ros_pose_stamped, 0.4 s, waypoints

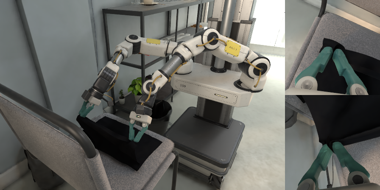R 621 -369 584, 65 -22 -72, 31 95 0, 2. L 620 -87 583, 68 10 -72, 15 -99 0, 2. Camera 1052 268 1075, -71 -51 -49, -58 81 -2
right_pose: {position: {x: 0.6213, y: -0.3685, z: 0.5839}, orientation: {x: 0.144, y: 0.917, z: -0.060, w: 0.366}}
right_gripper: {position: 0.0017}
left_pose: {position: {x: 0.6195, y: -0.0868, z: 0.5830}, orientation: {x: -0.925, y: -0.070, z: -0.371, w: 0.029}}
left_gripper: {position: 0.0017}

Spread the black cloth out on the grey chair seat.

right_pose: {position: {x: 0.6914, y: -0.3684, z: 0.5638}, orientation: {x: 0.153, y: 0.881, z: -0.078, w: 0.440}}
right_gripper: {position: 0.0000}
left_pose: {position: {x: 0.6898, y: -0.0871, z: 0.5626}, orientation: {x: -0.894, y: -0.065, z: -0.443, w: 0.031}}
left_gripper: {position: 0.0005}
